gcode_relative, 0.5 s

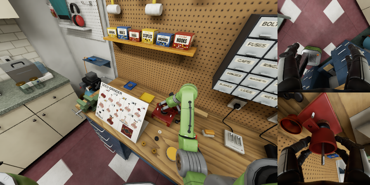R 565 -223 156, 42 16 -89, -34 94 0, 60, tips 19 -40 146, 18 36 146, -18 36 146, -18 -40 146. L 180 668 137, 0 0 -100, 99 15 0, 126, tips 18 74 147, 18 -74 147, -18 -74 147, -18 74 147. Base. Head -2 42. Camera 117 -2 692, 75 -3 -66, -4 -100 0

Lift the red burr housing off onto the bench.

T1 G91 G1 X-0.2 Y-0.2 Z65.1 A0.0 B0.0 C0.0 S45.3
